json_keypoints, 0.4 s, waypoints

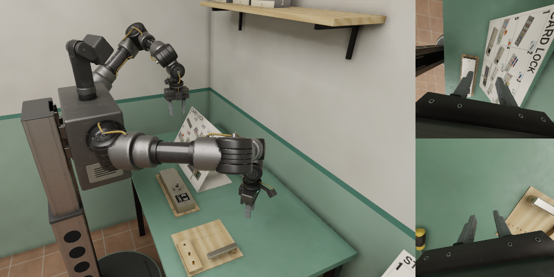R 523 -391 92, 3 0 -100, -80 -59 -2, 38. L 448 141 326, 0 0 -100, 99 -11 0, 50. Base. Camera -22 -1053 874, 41 77 -48, 88 -47 1
{"right": {"points": [519.7, -391.2, 211.9, 546.4, -374.3, 92.6, 499.7, -408.7, 91.3]}, "left": {"points": [447.9, 140.8, 446.1, 482.9, 137.0, 326.2, 413.0, 144.9, 326.1]}, "base": [0.0, 0.0, 0.000]}

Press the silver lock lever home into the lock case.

{"right": {"points": [422.5, -448.9, 212.0, 433.9, -421.4, 92.2, 420.7, -477.9, 92.0]}, "left": {"points": [447.9, 140.9, 445.9, 483.0, 137.2, 326.0, 413.1, 145.1, 325.9]}}
